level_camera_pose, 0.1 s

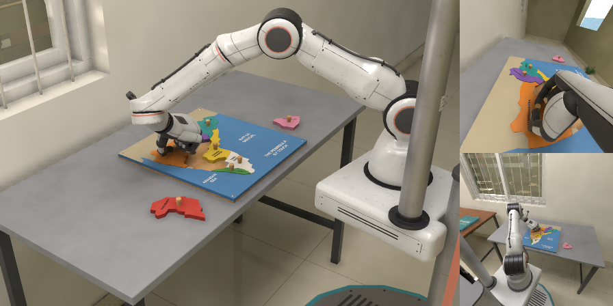R -177 851 1530, -20 92 34, 80 -4 59, 5, tips 24 47 154, 26 83 157, 9 64 89, -14 61 79, -31 59 73. Base. Camera 870, 0 49 87, 100 1 0
R456713633480592534580496559005t500500500i500500500m500500500r500500500l500500500 B500500500

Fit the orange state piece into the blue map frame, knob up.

R456713632480592534580496559015t500493500i498510499m500499508r500496504l501497504
